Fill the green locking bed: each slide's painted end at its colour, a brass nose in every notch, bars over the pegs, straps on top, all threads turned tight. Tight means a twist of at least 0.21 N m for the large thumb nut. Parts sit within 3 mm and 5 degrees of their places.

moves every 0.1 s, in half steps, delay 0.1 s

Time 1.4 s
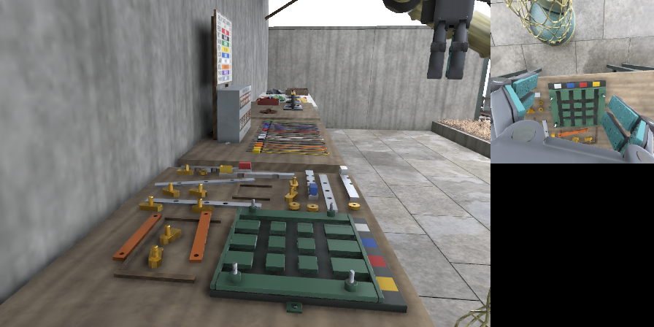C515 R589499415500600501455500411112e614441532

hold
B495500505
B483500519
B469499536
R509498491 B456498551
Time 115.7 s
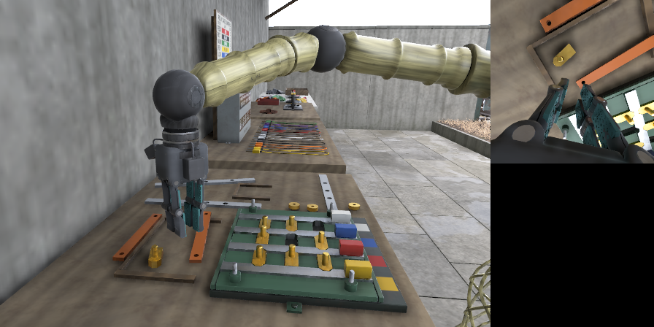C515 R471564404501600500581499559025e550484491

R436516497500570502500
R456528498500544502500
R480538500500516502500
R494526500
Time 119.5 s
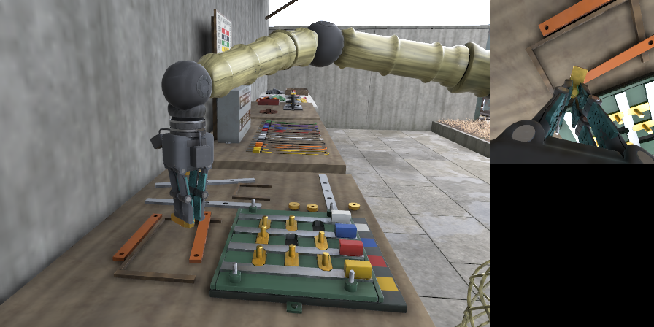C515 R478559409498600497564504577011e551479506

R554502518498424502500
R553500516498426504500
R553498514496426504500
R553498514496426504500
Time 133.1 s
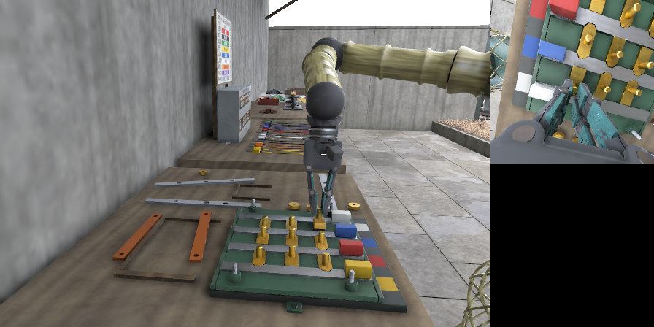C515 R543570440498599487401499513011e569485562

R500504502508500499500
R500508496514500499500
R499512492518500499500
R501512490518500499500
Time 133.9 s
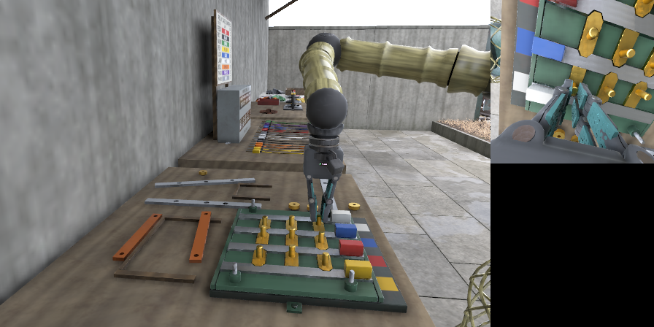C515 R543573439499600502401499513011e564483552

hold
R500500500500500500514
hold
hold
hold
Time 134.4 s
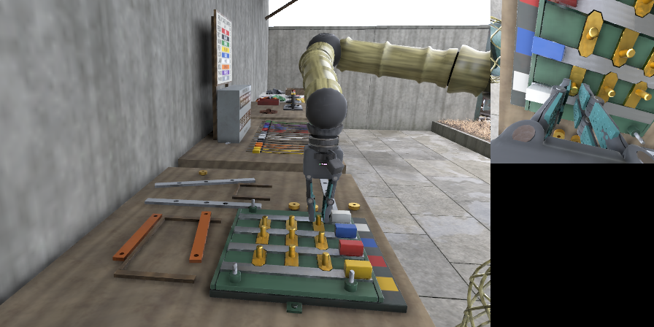C515 R543573440499600502401499513026e564483552

R500488500
R496468502e504494506
R477456514500508500500e509490513
R444460533500524500500
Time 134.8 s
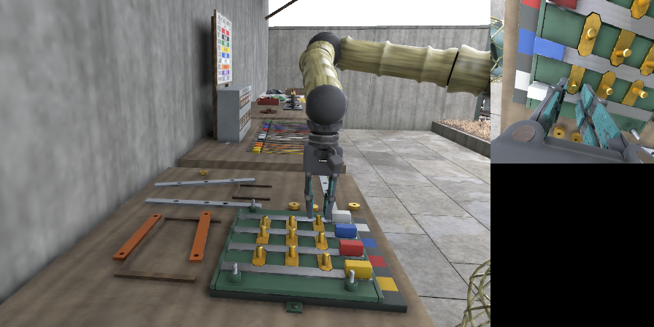C515 R542570440499600502401499513026e564482553

R418472547500542500500
R404488556500554500500
R400496558500562500500
R398498559500570502500
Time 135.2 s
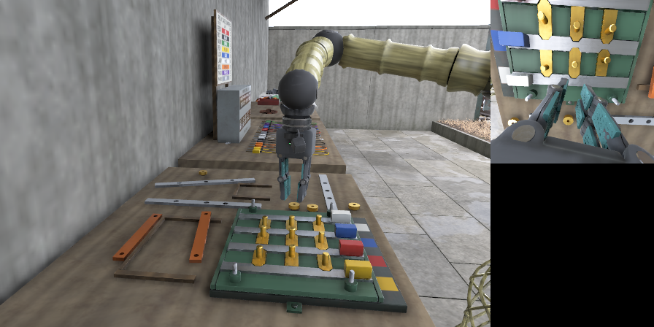C515 R527564449500600501408500540026e567480558

R398500559500574502500e505510512
R400500558500574502500
R400500558500574502500
R398500559500572502500
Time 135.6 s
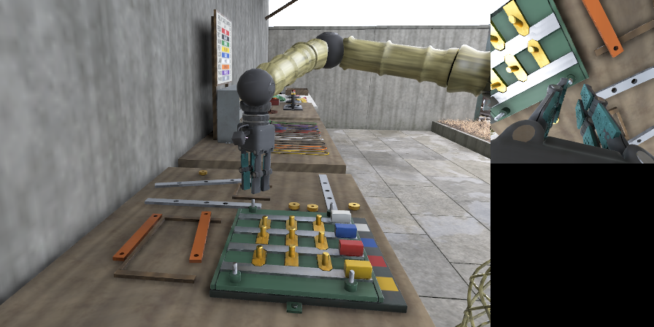C515 R502563464501600501448500586026e568481560

R400504558500570502500
R400506556500564504500
R410516552500554504500
R427532542500540502500
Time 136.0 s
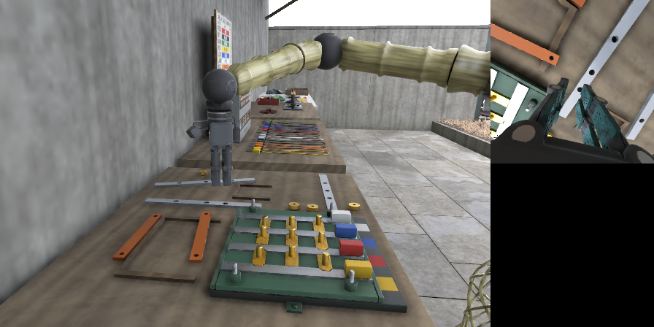C515 R483564475501600500491500600026e566482557

R452544526500524502500
R477548512500510502500
R494536502e496524498
R502516498
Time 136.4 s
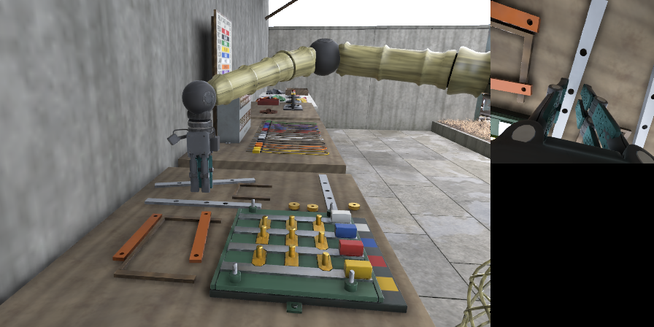C515 R471572482501600500512500599026e564487553

hold
hold
hold
R500510498502500500515
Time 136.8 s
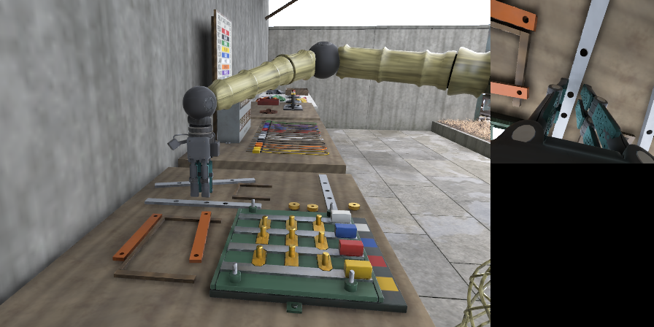C515 R471574482500600500512500599026e564489554

R502520498
R502524498
R502524500
R502520500
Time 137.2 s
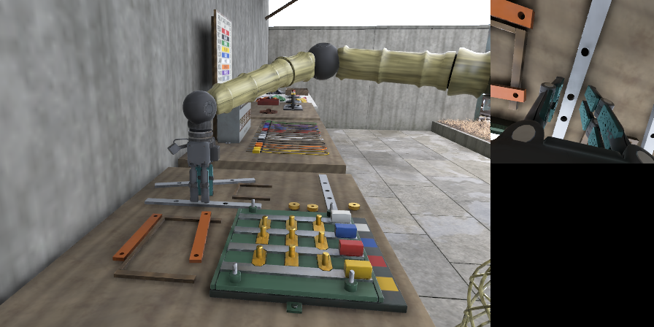C515 R471578482500600501512499599041e563490553

R500516498
R500508498
R500504498
R500500500
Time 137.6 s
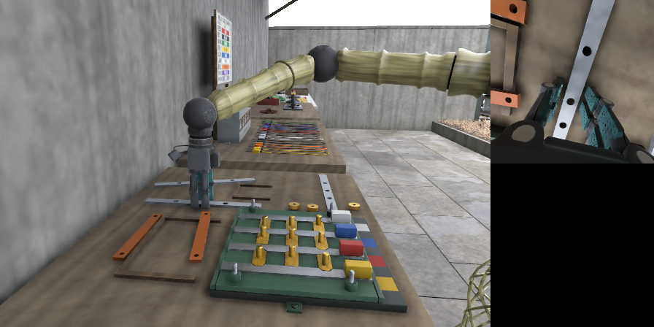C515 R471582482500600501512499599041e563492553

hold
hold
hold
R502498498500500500460
hold
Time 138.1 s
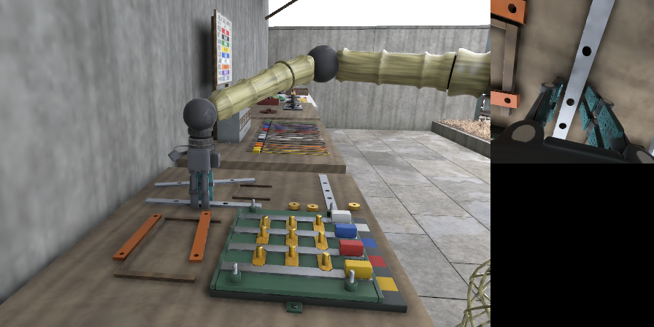C515 R471582482500600501512499599041e563492552

R500500500
hold
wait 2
R500488500
R500468498
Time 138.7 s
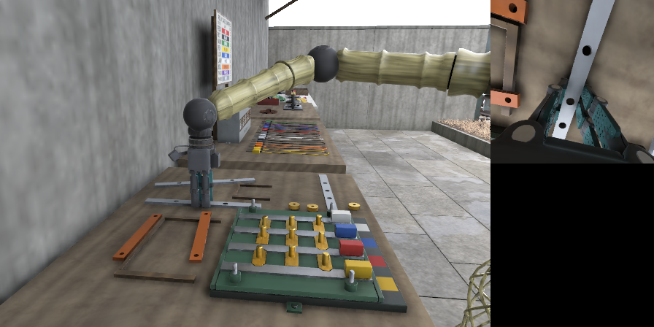C515 R471582482500600500511500599026e563492553

R505438488500496500500
R516412473500490500500
R532416449502476500500
R548442426502456500500
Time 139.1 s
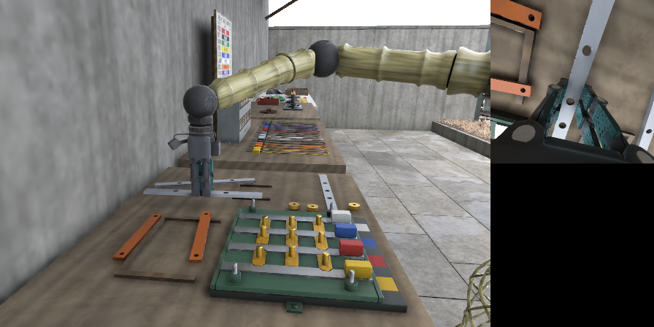C515 R473571480500600500508500600026e564487553

R557470409500438500500
R556486405500432498500e490500477
R557492407500430498500
R555498409500428498500
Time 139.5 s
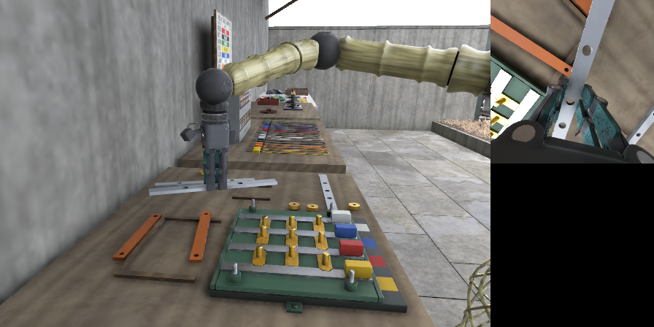C515 R484563462500600501466499594026e562482549

R555498411500428500500
R555496411500428500500
R557496411498430498500
R559496407498432498500
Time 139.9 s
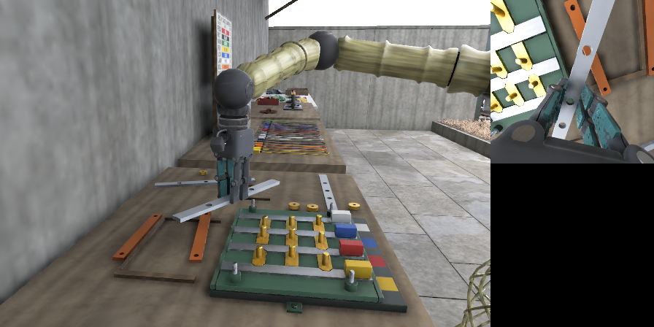C515 R495563442499600502421498562026e559482541

R555500411500440500500
R549502418500452500500e484508451
R537510439500468498500
R521520468500484498500
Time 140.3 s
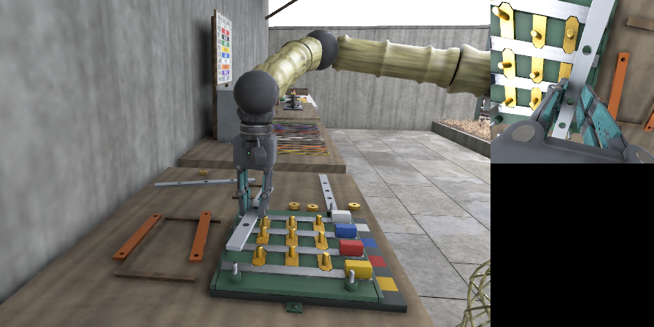C515 R507564423500600501402499520026e555483530

R509520487498494500500
R504510496
hold
hold
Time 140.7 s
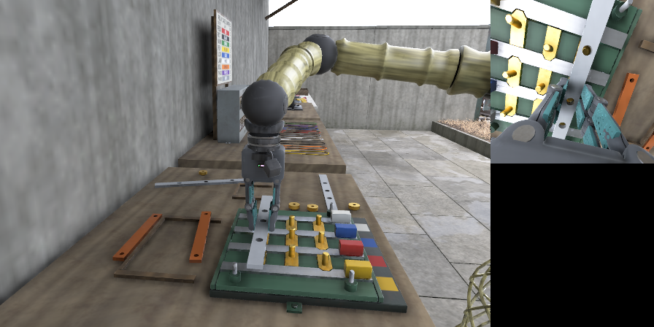C515 R510568418500600500401500512026e554485527

R500498502502500500500
R500504502
R502508500
R502512500
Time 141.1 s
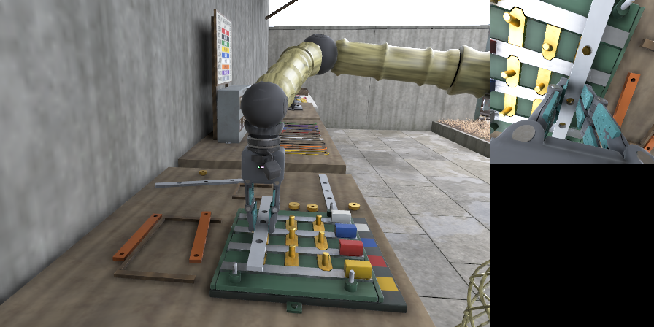C515 R510569419500600501401500512026e554485527

R502516500
R500518500
R500516500
R502512500
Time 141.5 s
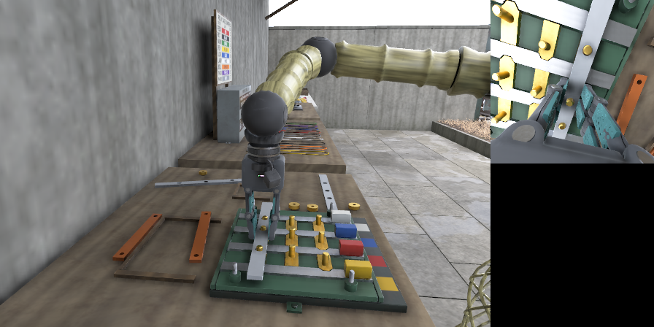C515 R510573419500600501401500512026e553487526

hold
R502498500502500500500
hold
R500498498
